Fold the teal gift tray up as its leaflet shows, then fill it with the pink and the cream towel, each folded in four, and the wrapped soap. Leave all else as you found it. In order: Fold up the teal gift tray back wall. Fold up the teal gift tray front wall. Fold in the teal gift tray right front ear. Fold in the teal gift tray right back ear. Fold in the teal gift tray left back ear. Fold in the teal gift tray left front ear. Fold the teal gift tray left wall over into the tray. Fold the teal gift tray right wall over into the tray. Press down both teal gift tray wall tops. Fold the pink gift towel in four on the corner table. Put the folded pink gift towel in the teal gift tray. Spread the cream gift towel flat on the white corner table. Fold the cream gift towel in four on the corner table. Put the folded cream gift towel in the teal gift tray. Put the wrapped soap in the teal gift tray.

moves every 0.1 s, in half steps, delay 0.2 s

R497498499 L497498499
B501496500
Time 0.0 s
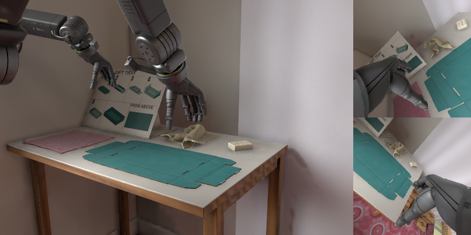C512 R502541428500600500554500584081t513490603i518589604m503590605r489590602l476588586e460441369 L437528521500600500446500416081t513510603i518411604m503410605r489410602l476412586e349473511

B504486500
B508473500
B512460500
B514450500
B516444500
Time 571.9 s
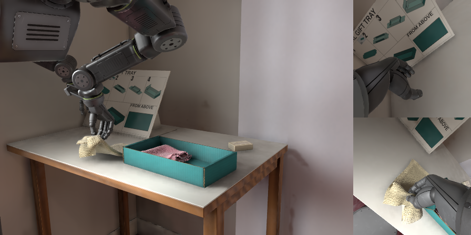C512 R434569496481594471551534579000t516539602i519551606m508550606r490543602l477544592e493487461 L411559562496600493450491414043t512488605i518433605m503432605r489432602l476431592e339476520

R503508503
R505512507
R508514508
R509516509
R509518509
R509518509
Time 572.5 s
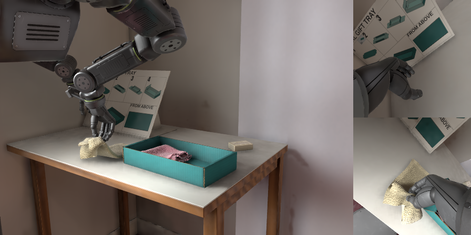C512 R435571497481594471551534579000t516539602i519551606m508550606r490543602l477544592e493488461 L410559562496600493450491414043t512488605i518433605m503432605r489432602l476431592e339476520

R509518509
R507518510e495520493
R506520508e496528491
R506520508e497530488
R507522506e496526491
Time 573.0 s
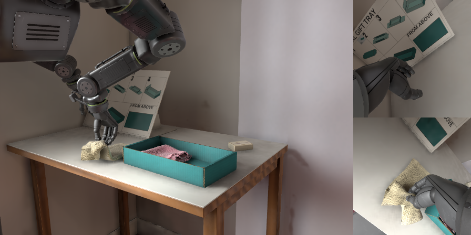C512 R436575500481594471551535579000t516539602i519551606m508550606r490543602l477544592e492490461 L410559562496600493450491414043t512488605i518433605m503432605r489432602l476431592e339476520

R507522506
R506520504
R503520503
R503514501
R503510501
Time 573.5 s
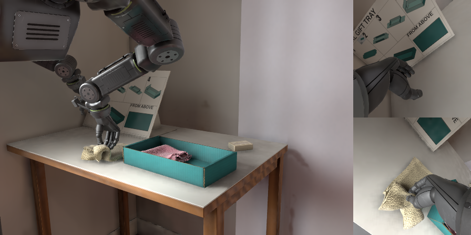C512 R437579501481594471551535579000t516539602i519551606m508550606r490543602l477544592e492495459 L411559562496600493450491414043t512488605i518433605m503432605r489432602l476431592e339476520

R502506499
hold
hold
hold
R498500495
R497500493
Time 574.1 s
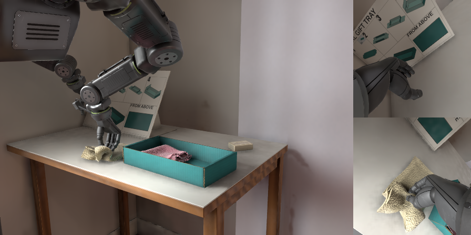C512 R438581502481594471551534579000t516539602i519551606m508550606r490543602l477544592e491496459 L410559562496600493450491414043t512488605i518433605m503432605r489432602l476431592e339476520

R494500487
R493498484
R491498480
R489496481
R489498481
R489496481
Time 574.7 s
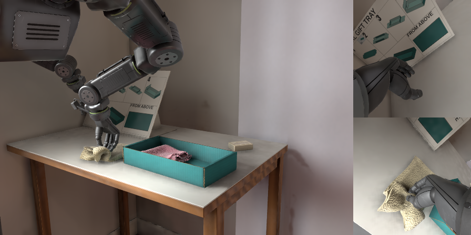C512 R437580500481594471551534579000t516539602i519551606m508550606r490543602l477544592e491497458 L411559562496600493450491414043t512488605i518433605m503432605r489432602l476431592e339476520

R489498481
R489496481
R492498482
R494498487
R498498490
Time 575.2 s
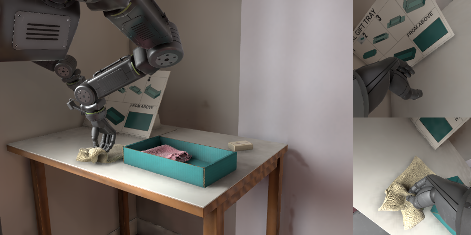C512 R435580497481594471551534579000t516539602i519551606m508550606r490543602l477544592e491497458 L410559562496600493450491414043t512488605i518433605m503432605r489432602l476431592e339476520

hold
hold
hold
R498498496t504536473i497472486
R498498495t502528482i497477490m496487494r500501500l499501500
R496496491t498506496i498491496m496496497r500507500l500505500
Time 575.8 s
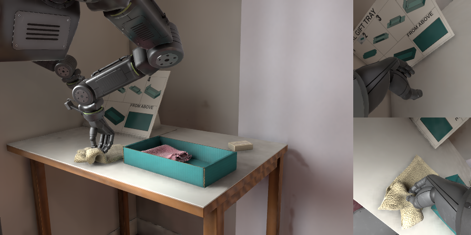C512 R434580495481594471551534579000t516539602i519551606m508550606r490543602l477544592e491497458 L411559562496600493450491414043t512488605i518433605m503432605r489432602l476431592e339476520

R496496491t497493502i499497499m498499499
R496496491t497484502i499504499m500506499r500509500l500510500
R496496491t497488502i500500499m500502500r500503500l500505500
R495496489t498487501i500505500m499507500r500507500l500508500
R495496489t500497500i500502500m500502500r500503500l500503500
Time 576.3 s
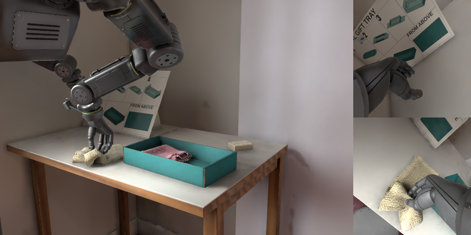C512 R433579494481594471551534579011t513528604i518552605m504552605r490551602l477552592e491497458 L411559562496600493450491414043t512488605i518433605m503432605r489432602l476431592e339476520

R496496491t501495500i500507500m500507500r500508500l500508500
R496496491t501500500i500502500m500502500r500503500l500503500
R496496491t500494500i500507500m500506500r500507500l500507500
R495496489t500498500i500502500m500502500r500502500l500502499
R495496489t500493500i500506500m500507500r500506500l500506499
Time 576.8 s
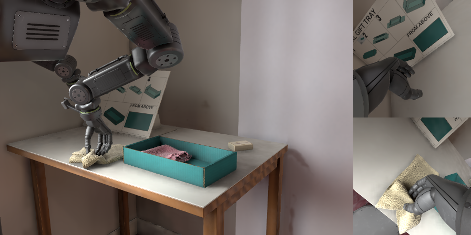C512 R432579493481594471551534579025t513521605i518558605m503558605r490558602l477560592e491497458 L410559562496600493450491414043t512488605i518433605m503432605r489432602l476431592e339476520

R496494491t500498500i500501500m500502500r500501500l500501500
R499492492t500494500i500506500m500506500r500506500l500506500e498492505
R500490496501500497500t500498500i500502500m500501500r500502500l500502500
R500482496505500496500t500495500i500505500m500505500r500505500l500505500
R500476496508500494500t500498500i500502500m500501500r500502500l500501500
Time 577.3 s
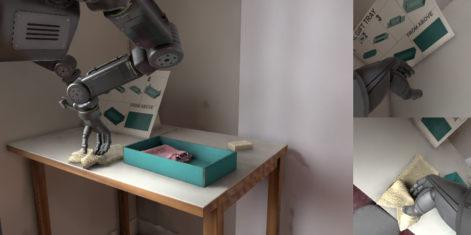C512 R431578491481594471551534579037t512515605i518564605m503564605r489564602l477566592e491497458 L410559562496600493450491414043t512488605i518433605m503432605r489432602l476431592e339476520

R499470498510500493500t500496500i500504500m500504500r500504500l500504500
R500468500512500492500t500498500i500502500m500502500r500502500l500502500
R500470500512500492500t500497500i500503500m500503500r500503500l500503500
R502474499512500492500m500502500
R503476501514500492500t500498500i500502500m500502500r500502500l500502500
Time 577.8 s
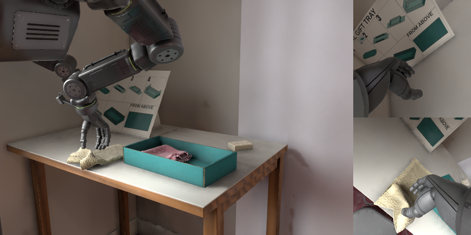C512 R431573492485596477552528581047t512510605i518569605m503569605r489570602l477572592e491495459 L410559562496600493450491414043t512488605i518433605m503432605r489432602l476431592e339476520

R507478506516500491500t500497500i500502500m500502500r500502500l500502500e494480511
R509480511517498490500m500502500r500502500e489472516
R511482515517500490500i500502500m500502500r500502500l500501500e487464519
R515482520517500488500e487462519
R517484523515500489500t500498500i500502500m500502500r500502500l500501500e486466517
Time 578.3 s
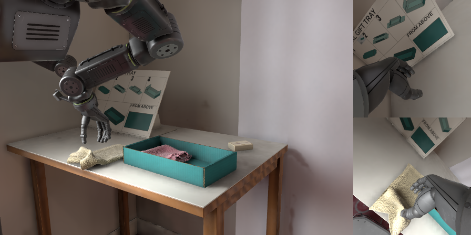C512 R432569493491599486553516583054t512506605i518572605m503572605r489573602l477575592e491491461 L411559562496600493450491414043t512488605i518433605m503432605r489432602l476431592e339476520

R518488525515500489500e489472514
R518490525514500492500e490478511
R513494520512500492500
R510496513
R507496506505500498500
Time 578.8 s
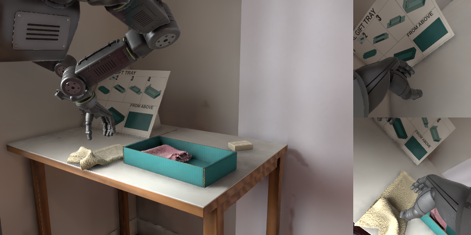C512 R436566499498600497554504584057t512504605i518574605m503574605r489575602l477576591e488485464 L410559562496600493450491414043t512488605i518433605m503432605r489432602l476431592e339476520

R505498502
hold
hold
hold
hold
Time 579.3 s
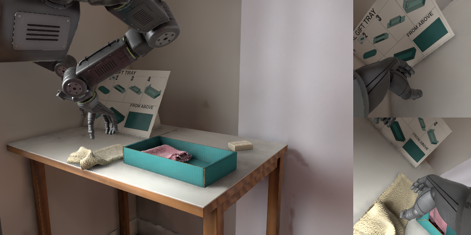C512 R437566500500600500554500584058t512504605i518574605m503574605r489575602l477576591e488484465 L411559562496600493450491414043t512488605i518433605m503432605r489432602l476431592e339476520

R499500498
R500502500t500501500m500499500r500499500
R501506502t501504500i500497500
R503510503t500501500i500498500m500498500r500498500l500499500e502516495
R503516503t500505500i500497500m500498500e503522492
R504518505t501513499i500493500m500495500r500498500l500499500e504528489
R504522505t500502500i500498500m500499500e503532488
R504522505r500498500l499501499e501532488
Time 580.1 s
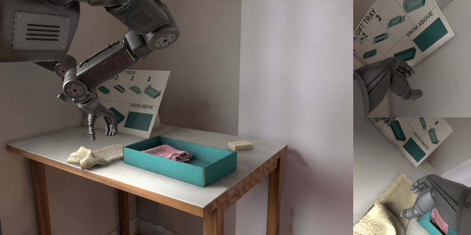C512 R437567501500600500554500584053t512507605i518572605m503573605r489573602l478573592e488486464 L410559562496600493450491414043t512488605i518433605m503432605r489432602l476431592e339476520

R502524504t500494500m500501500l499502499e501534487
R503524503t500498500m500499500r500498500l499501499e501534487
R503524501m500498500l499502499e501534487
R503524501t500501500i500499500l499503499e500534485
R502522499t500505500i500497500r500499500l499502499e498532486
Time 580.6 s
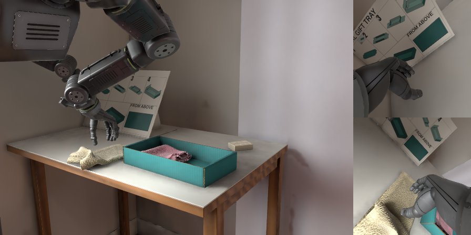C512 R438572502500600499554501584049t513509605i518570605m503571605r489571602l478570593e488492462 L410559562496600493450491414043t512488605i518433605m503432605r489432602l476431592e339476520

R499524498t500501500i500499500e498532486
R500524496l500499499e497534484
R499526494m500499500l499503499e495534485
R499524494e495532485
R498522495l499504499e495532485
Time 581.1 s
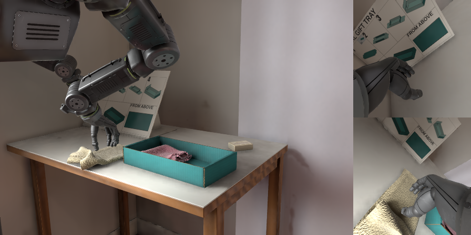C512 R438577503500600499554501584045t513511605i518568605m503569605r489570602l478568594e488499459 L410559562496600493450491414043t512488605i518433605m503432605r489432602l476431592e339476520

R495520489l499503499e495530485
R494516487l499503499e495528485
R494514485l499503499e494524487
R495512489l499503499e496522486
R497510493l499503499
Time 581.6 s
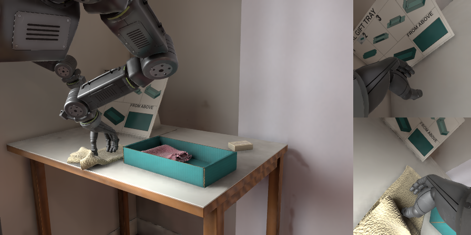C512 R437582502500600500554500584046t513510605i518568605m503569605r489569602l478568593e488505455 L410559562496600493450491414043t512488605i518433605m503432605r489432602l476431592e339476520

R498508496l499503499
Rl499503499
R498506496t500499500l499503499
Rl499503499
Rl499503499
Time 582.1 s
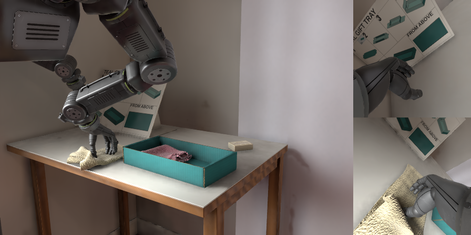C512 R437583501500600500554500584046t512511605i518569605m503569605r489569602l478568594e487507454 L411559562496600493450491414043t512488605i518433605m503432605r489432602l476431592e339476520

Rt500498500i499499500l499503499
Rl499503499
Rt501504500i500497500m500499500r500495500l499502498
R500504496t501516498i500492500m500496500r500494500l499498498
Rt503531492i500483498m501491499
Rt505543481i500475494m501486497r500496500l500496499
Rt504532484i500477493m500486497r500493500l500493500
Rt502513494i499485496r500492500l500491500
